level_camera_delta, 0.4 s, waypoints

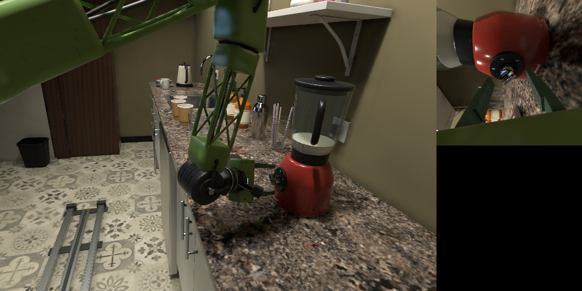R 177 358 662, 83 21 51, 2 91 -42, 65. Base. Camera 441, 2 37 93, 100 -6 0

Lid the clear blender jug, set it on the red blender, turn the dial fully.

R443468487468498493539 B500500500
